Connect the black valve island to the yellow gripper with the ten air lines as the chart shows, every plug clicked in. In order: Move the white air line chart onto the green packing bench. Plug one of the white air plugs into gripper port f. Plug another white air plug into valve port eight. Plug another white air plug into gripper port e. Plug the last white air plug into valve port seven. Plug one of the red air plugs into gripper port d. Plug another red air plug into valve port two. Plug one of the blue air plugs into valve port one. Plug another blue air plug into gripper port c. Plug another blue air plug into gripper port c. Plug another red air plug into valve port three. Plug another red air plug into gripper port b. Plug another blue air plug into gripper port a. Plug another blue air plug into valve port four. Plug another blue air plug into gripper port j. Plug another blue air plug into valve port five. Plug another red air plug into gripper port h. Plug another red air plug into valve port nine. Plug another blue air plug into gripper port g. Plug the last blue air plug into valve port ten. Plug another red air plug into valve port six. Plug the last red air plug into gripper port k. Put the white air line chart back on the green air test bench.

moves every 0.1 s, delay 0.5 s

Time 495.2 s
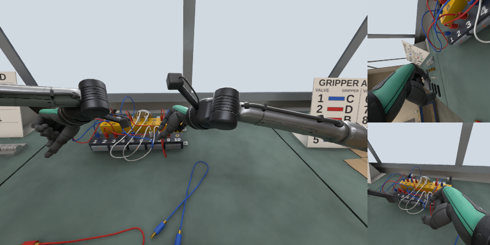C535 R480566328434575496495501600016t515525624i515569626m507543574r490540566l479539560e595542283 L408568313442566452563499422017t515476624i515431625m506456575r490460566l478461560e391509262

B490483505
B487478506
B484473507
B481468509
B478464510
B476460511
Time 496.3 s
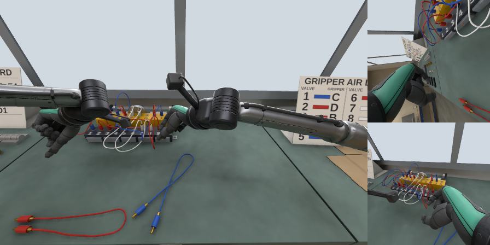C535 R480566328434575496495501600016t515525624i515569626m507543574r490540566l479539560e596542283 L408568313442566452563499422017t515476624i515431625m506456575r490460566l478461560e391509262

B470449513
B471450513
B472452513
B473453513
B474456512
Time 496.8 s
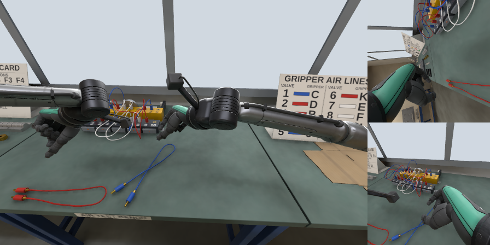C535 R480566328434575496495501600016t515525624i515569626m507543574r490540566l479539560e596542283 L408568313442566452563499422017t515476624i515431625m506456575r490460566l478461560e391509262

B476459511
B478463510
B481467509
B483473507
B486478506
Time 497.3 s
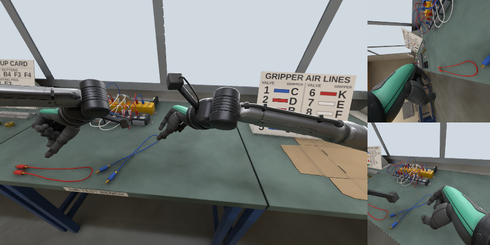C535 R480566328434575496495501600016t515525624i515569626m507543574r490540566l479539560e595542283 L408568313442566453563499422017t515476624i515431625m506456575r490460566l478461560e391509262

B490483504
B494488503
hold
hold
hold
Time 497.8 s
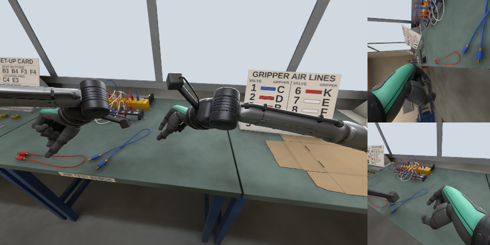C535 R480566328434575496495501600016t515525624i515569626m507543574r490540566l479539560e595542283 L408568313442566453563499422017t515476624i515431625m506456575r490460566l478461560e391509262

hold
hold
hold
hold
hold
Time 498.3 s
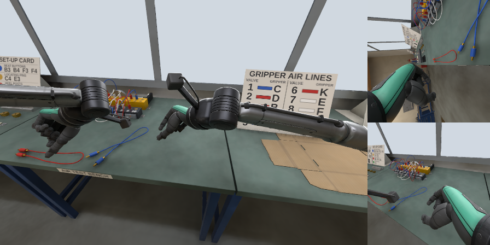C535 R480566328434575496495501600016t515525624i515569626m507543574r490540566l479539560e595542283 L408568313442566453563499422017t515476624i515431625m506456575r490460566l478461560e391509262

R500504505 L499503508
R500508513 L500507517
R500511525 L500512531
R500513535 L500516543
R500515542 L499524547e525512528
